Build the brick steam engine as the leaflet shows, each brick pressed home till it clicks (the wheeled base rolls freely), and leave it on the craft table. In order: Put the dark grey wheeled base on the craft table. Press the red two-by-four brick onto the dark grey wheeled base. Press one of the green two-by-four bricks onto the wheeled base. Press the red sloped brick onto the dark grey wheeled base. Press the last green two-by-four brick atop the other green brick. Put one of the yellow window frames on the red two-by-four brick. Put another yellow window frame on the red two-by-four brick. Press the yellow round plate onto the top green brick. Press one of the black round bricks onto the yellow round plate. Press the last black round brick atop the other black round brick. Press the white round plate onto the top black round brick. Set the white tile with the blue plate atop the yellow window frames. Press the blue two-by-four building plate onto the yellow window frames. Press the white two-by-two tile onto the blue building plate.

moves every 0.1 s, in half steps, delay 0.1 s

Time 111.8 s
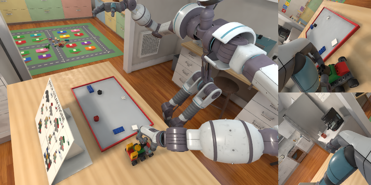C543 R447581534474525407404508528119t521486652i530630654m506630655e564636630 L526678341472595486556504417013t524466633i526420635m509444579e655583312

L500520498
L500518500
hold
hold
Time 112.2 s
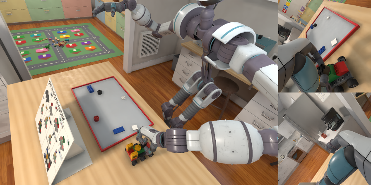C543 R448581534474525407404508528119t521486652i530630654m506630655e564636630 L526678341472595487556505417013t524465632i526420635m509444579e654583312

hold
hold
hold
L500508500t502487495i503514494
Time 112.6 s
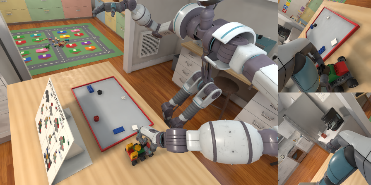C543 R448581534474525407404508528119t521486652i530630654m506630655e564636630 L526679341472595487556505417013t524465632i526420635m509444579e654583312

L500498500t501494498i501506498
L498496498500502502500t500500499i500501500
Lt500501500i499500500
hold
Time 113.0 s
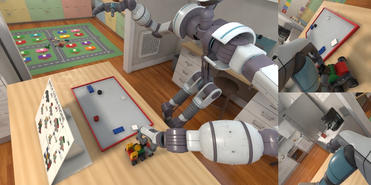C543 R447581534474525407404508528119t521486652i530630654m506630655e564636630 L526678341472595487556505417014t524466633i526419635m509444579e655583312

Lt500501499i500500499
Lt500503500i500499499
L500494500t499507501i499493499m500501503
L500474500t500510500i499490499m500501507
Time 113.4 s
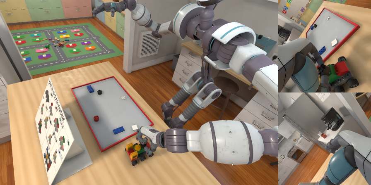C543 R447581534474525407404508528119t521486652i530630654m506630655e564636630 L526678341472595487555505417018t524469633i526418635m509444579e655583312

L497452506t500506500i499492500m500502509
L476448537500498500500t500501500m500501509
L451460570500496500500i500500501m500500507
L430476596500494500500e422494487
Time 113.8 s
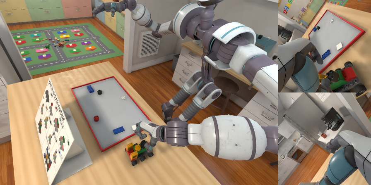C543 R448581534474525407404508528119t521486652i530630654m506630655e563636630 L523669345472595487556506417028t524476633i525409635m509447589e656582312

L421488603500494500500e400498489
L419494608498492500500e388500492
L424502609500490500500m500500501e385504497
L426502609500490502500e380506503
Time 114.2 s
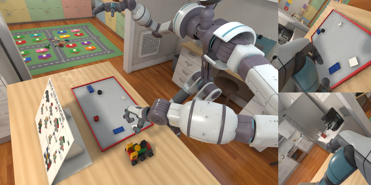C543 R447581534474525407404508528119t521486652i530630654m506630655e564635630 L507667366473595485560504420027t524475633i525409635m509446592e637582310

L424500609500490502500e376512510
L422500609498490502500e375516516
L422500609498488504500e374522524
L422502609498488504500e377528530
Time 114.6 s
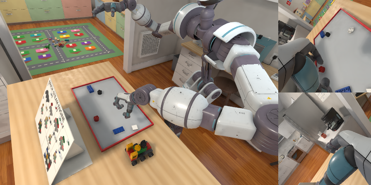C543 R447581534474525407404508528119t521486652i530630654m506630655e564635630 L492667387474595482566504425027t524475633i525409635m509446593e612584312

L424504609500488502500e374534540
L421504607500490502500e375534548
L423508607498488502500e377536556
L423514607498488502500e379540566
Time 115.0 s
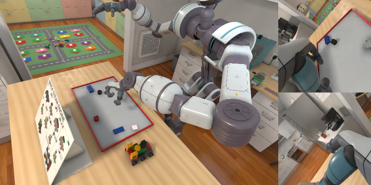C543 R447581534474525407404508528119t521486652i530630654m506630655e564635630 L476667408474594480572505430027t524475633i525409635m509446593e586589319

L421516607498490502500e383540573
L423526605498490502500e388542579
L425534603498490502500e395544586
L428550598500492502500e407552589
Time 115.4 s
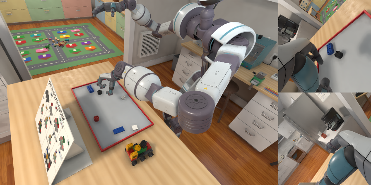C543 R447581534474525407404508528119t521486652i530630654m506630655e564635630 L460671430475594476577504436027t524475633i525409635m509446593e562596334

L433560588500494502500e423554585
L456572561e451556566
L475568533498498502500e477550543
L491544509500498502500e494532519
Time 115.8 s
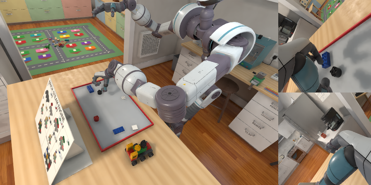C543 R447582534474525407404508528119t521486652i530630654m506630655e564636630 L448683445476594475579504439027t524475633i525409635m509446593e546606350

hold
hold
hold
hold
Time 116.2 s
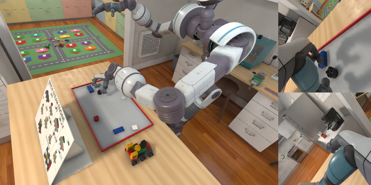C543 R447581534474525407404508528119t521486652i530630654m506630655e564636630 L448686446475594475579505439027t524475633i525409635m509446593e546609352

hold
L500516500500502500500
L500530500t500498500i500502500
L502540500t500495500i500505500
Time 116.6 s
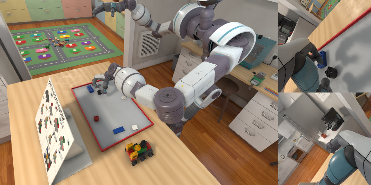C543 R447581534474525407404508528119t521486652i530630654m506630655e564636630 L448688446475594475579505439027t524475633i525409635m509446593e546610352

L500534500
L500522500t500496500i500505500
Li500505500
L500502500t500498500i500505500
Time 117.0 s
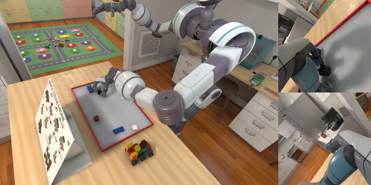C543 R447581534474525407404508528119t521486652i530630654m506630655e564636630 L448694446475594475579505439019t524470633i525415635m509446593e546614353

Lt500498500i500505500
Lt500497500i500505500
L500496500t500499499i500503499
L502472498t501493497i502508496m500500497
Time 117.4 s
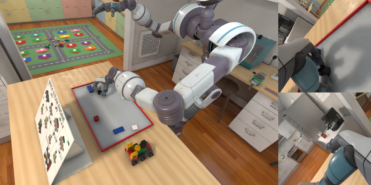C543 R447581534474525407404508528119t521486652i530630654m506630655e564636630 L448694446475594475579505439015t524468634i526419636m509446593e546614354

L505442491500502500500t502486494i503514493m500501496e500458482
L521414472500506500500t502484494i503515493e516436460
L539406449498510500500t502484494i503516493m500500496e537426437
L556416423500514498500t502484494m500500496e565430418
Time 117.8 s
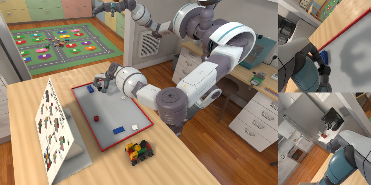C543 R447581534474525407404508528119t521486652i530630654m506630655e564636630 L450682443474593476577505437012t524466633i527421635m509447589e547607350

L566434408500518498500m500500496e583434412
L573454397500518498500i502517493m500500496e601440410
L577466395500520498500e609444415
L579478393500522498500m500500496e616446423
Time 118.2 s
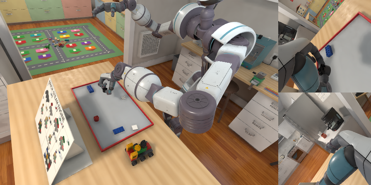C543 R447581534474525407404508528119t521486652i530630654m506630655e564636630 L464669425471593479569505428012t524466633i527420635m509446584e563595333

L580484390500522498500e619448430
L580488390500522498500i502517492m500499497e622450440
L580494390500524498500e621458450
L580496388500524498500e624462458
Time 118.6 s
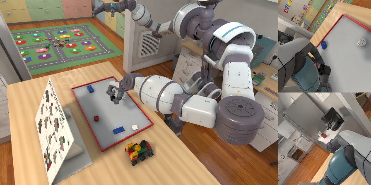C543 R447581534474525407404508528119t521486652i530630654m506630655e564636630 L480666404468593483557505418012t524466633i526420635m509446580e587585319

L580502388500524496500m500499498
L578500389500524498500
L578500389500522498500
L580502388500522498500
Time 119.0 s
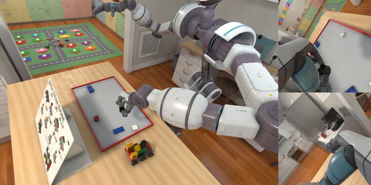C543 R447581534474525407404508528119t521486652i530630654m506630655e564636630 L496665383466593488542504410013t524466633i526421635m509445578e612580312

L580502388500522498500e610506494
L580502390500520496500e600500499
L578502391500518496500e593498502
L578504391500516498500e587500506
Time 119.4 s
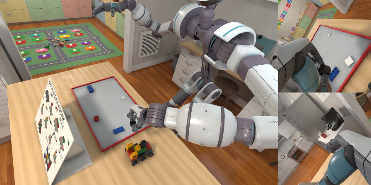C543 R447581534474525407404508528119t521486652i530630654m506630655e564636630 L510666364465593493531504405013t524466633i526421635m509445578e635582310

L575512395500514498500
L557518417
L540532447
L517524474
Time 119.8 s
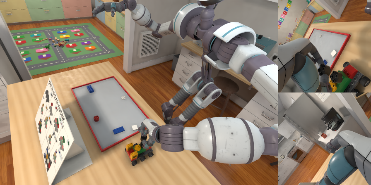C543 R448581534474525407404508528119t521486652i530630654m506630655e564636630 L526668344465594497522504402013t524466633i526421635m509445578e650582311

L505510491
hold
hold
hold
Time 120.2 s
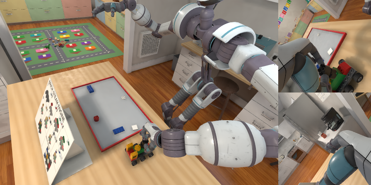C543 R447581534474525407404508528119t521486652i530630654m506630655e564636630 L527670342466594496522504402013t524466633i526421635m509445578e652582312

L498502498502502500500
L494506499504504498500
L494508499
L494508501
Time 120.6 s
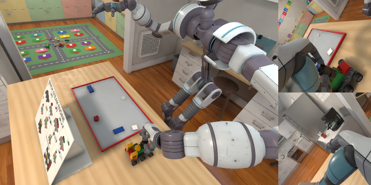C543 R447581534474525407404508528119t521486652i530630654m506630655e564636630 L527671342466594498520505402013t524466633i526421635m509445578e650582311

L496504500
L496504500
L498504500
L498506500
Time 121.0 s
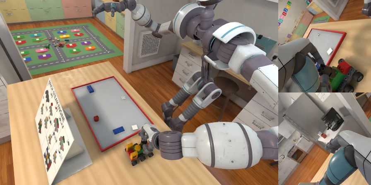C543 R447581534474525407404508528119t521486652i530630654m506630655e564636630 L526672342467594498520505402013t524466633i526421635m509445578e649583311

L500506500
L500508500
L502512500
L500516500
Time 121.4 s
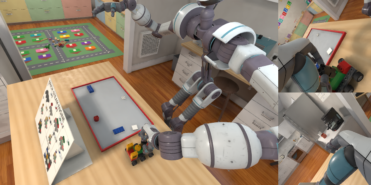C543 R447581534474525407404508528119t521486652i530630654m506630655e564636630 L526673342466594498520505402013t524466633i526421635m509445578e648583311

L500520500502500500500
L500522498
hold
hold
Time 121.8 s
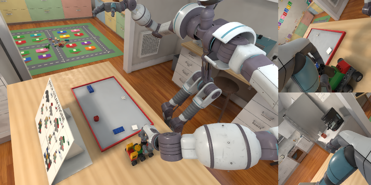C543 R448581534474525407404508528119t521486652i530630654m506630655e564636630 L526674342466594499520506402013t524465632i526420634m509445578e648583311

hold
hold
L500508500t501492498i502509497
L500500500t500501500i500501500
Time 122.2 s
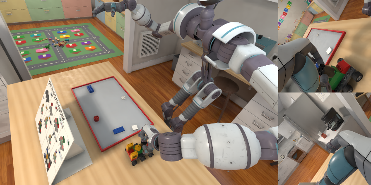C543 R448581534474525407404508528119t521486652i530630654m506630655e564636630 L526674342466594499520506402013t524465632i526420634m509445578e648583311

L500498500i500500501
Li500500499
L500500500t500501499i500500499
Li500499499
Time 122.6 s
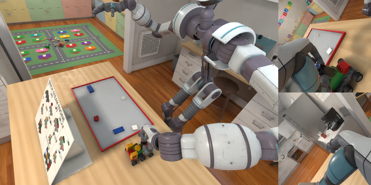C543 R447581534474525407404508528119t521486652i530630654m506630655e564636630 L526673342467594499520506402015t524467633i526418635m509445578e648583311

L500498500t500505500i499496500m500500501
L500494500t500510502i499490500m500501507
L500472500t500509501m500502509
L497452508t500501500i500497500m500502509
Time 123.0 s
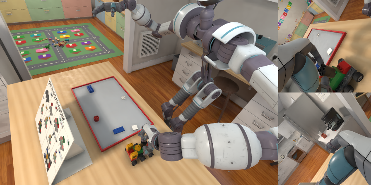C543 R447581534474525407404508528119t521486652i530630654m506630655e564636630 L526672342466594499520506402025t524474633i525412635m509445582e649583311

L485446546500502500500t500497500m500500508
L470460590500504498500t500496500e469494495
L459478621500506498500m500499504e439492493
L454488628498506496500
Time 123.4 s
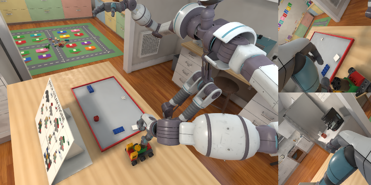C543 R448581534474525407404508528119t521486652i530630654m506630655e564636630 L523664350467594499519506402025t524473633i525411635m509446591e647582311

L454498632498508496500
L454496632500508498500
L456500632500508498500e392494504
L456500632500508496500e382490509
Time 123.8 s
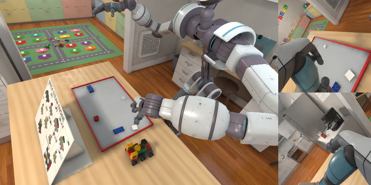C543 R447581534474525407404508528119t521486652i530630654m506630655e564635630 L512662379469595499514504401024t524472633i525411635m509446593e630581310

L454502632500510496500e373490516
L456510632500510496500e370496525
L454514630498510498500e369496533
L458522627498510496500e368500541
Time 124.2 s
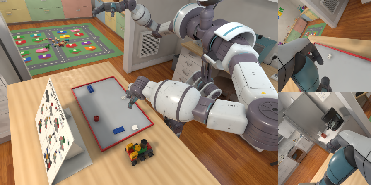C543 R447581534474525407404508528119t521486652i530630654m506630655e564636630 L503663406472596500508502400024t524472633i525411635m509446593e604579313

L460538625500508496500e367510551
L461554619500508498500e375522556
L463576605500506498500e388532559
L471592584500506498500e406544557
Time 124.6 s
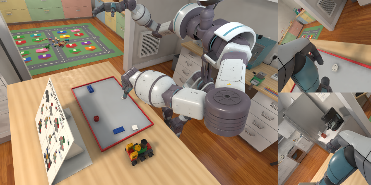C543 R447581534474525407404508528119t521486652i530630654m506630655e564636630 L495671430475597500502500400024t524472633i525411635m509446593e577581323

L484598552500504500500e438550543
L491580525e469544526
L496548504
L502522498
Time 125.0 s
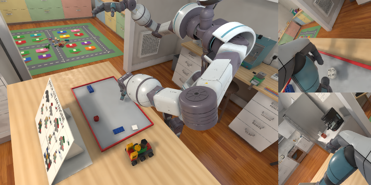C543 R447581534474525407404508528119t521486652i530630654m506630655e564635630 L491689440476597500500500400024t524472633i525411635m509446593e563589332

hold
hold
hold
L502510500
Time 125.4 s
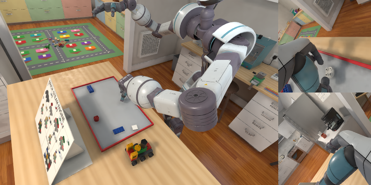C543 R447581534474525407404508528119t521486652i530630654m506630655e564636630 L492690440475597500500500400024t524472633i525411635m509446593e563591333

L504520500
L504528500
L500526500t500499500i500501500
L498516500t500496500i500504500
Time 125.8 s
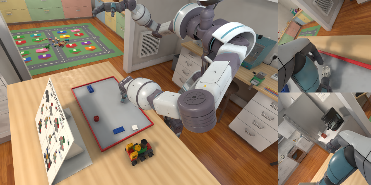C543 R447581534474525407404508528119t521486652i530630654m506630655e564636630 L492694440475597500500500400024t524472633i525411635m509446593e563593333

hold
Lt500496500i500504501
L502502500i500504501
Lt500498500i500504501
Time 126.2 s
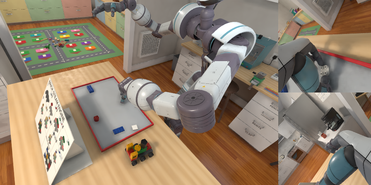C543 R447581534474525407404508528119t521486652i530630654m506630655e564636630 L492695440475597500500500400018t524468633i525415635m509446593e562594333

Lt500498500i500505500
Lt500498500i501505500
Lt500497500i501505500
Lt500498499i500503499
Lm500500498
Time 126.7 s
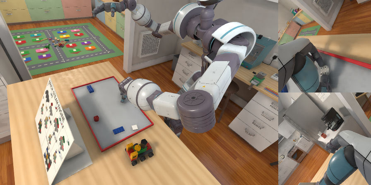C543 R447581534474525407404508528119t521486652i530630654m506630655e564636630 L492695440475597500500500400013t524466633i526420635m509446593e563594333

Lt501497499i501504499m500500497
hold
Lm500500498
L500500498
L500474498e502480496
L503440492500498498500e511460487
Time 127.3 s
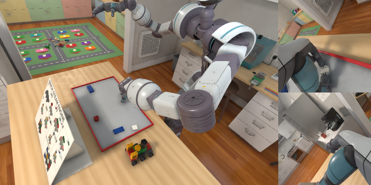C543 R447581534474525407404508528119t521486652i530630654m506630655e564636630 L492695440475597500500500400012t524465633i526420635m509446589e563594333

L507402475500490498500t500496499i500504499m500500499e531438472
L517388454500482498500t500495498i500505498e558432457
L526394427502474498500t500494498e587438446
L534414406502470498500t500493498i501506498m500500499e608450442
